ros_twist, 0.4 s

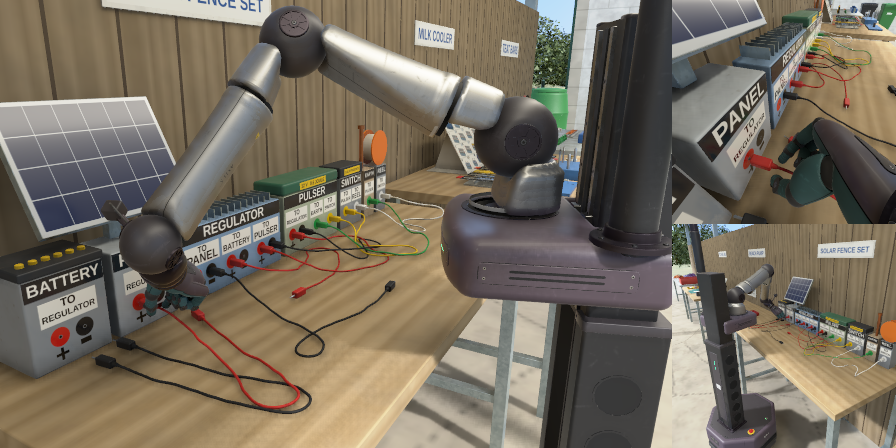R 615 66 55, 54 -19 -82, -33 -94 0, 8, tips 15 31 124, 15 63 125, 6 44 74, -10 40 66, -21 39 59. Base. Camera 174 799 425, 18 -94 -27, -98 -19 0

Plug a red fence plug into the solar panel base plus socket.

twist: {linear: {x: 0.002, y: -0.001, z: 0.000}, angular: {x: 0.00, y: 0.00, z: 0.00}}
gripper: {position: 0.000}
thumb: {thumb_x: 0.000, thumb_y: 0.007, thumb_z: 0.000}
index: {index_x: 0.001, index_y: -0.015, index_z: 0.001}
middle: {middle_x: 0.000, middle_y: 0.000, middle_z: 0.000}
ring: {ring_x: 0.000, ring_y: 0.000, ring_z: 0.000}
little: {little_x: 0.000, little_y: 0.000, little_z: 0.000}
cmd_vel: {linear: {x: 0.000, y: 0.000}, angular: {z: 0.000}}
